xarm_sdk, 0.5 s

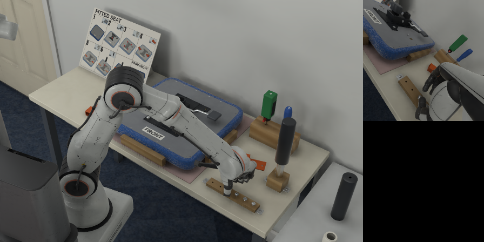R 383 -393 33, 0 1 -100, 100 9 0, 7, tips 24 46 154, 25 87 157, 9 62 105, -14 58 93, -31 55 85. Base. Camera -749 -687 1298, 71 30 -64, 40 -92 0
arm.set_servo_cartesian([383.1, -393.0, 33.1, 179.9, -0.3, 95.2])
arm.set_gripper_position(42)
arm.move_thumb(24.2, 46.3, 154.4)
arm.move_index(25.0, 87.2, 157.1)
arm.move_middle(8.7, 61.5, 104.9)
arm.move_ring(-14.3, 57.7, 93.3)
arm.move_little(-30.6, 55.0, 84.7)
base.move(0.0, 0.0, 0.0)

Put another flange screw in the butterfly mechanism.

arm.set_servo_cartesian([381.6, -394.9, 16.0, 180.1, 0.2, 95.1])
arm.set_gripper_position(41)
arm.move_thumb(24.2, 46.4, 154.4)
arm.move_index(25.0, 86.6, 156.8)
arm.move_middle(8.3, 62.2, 104.9)
arm.move_ring(-14.3, 57.6, 92.9)
arm.move_little(-30.2, 55.2, 83.9)
base.move(-0.1, 0.0, 0.0)
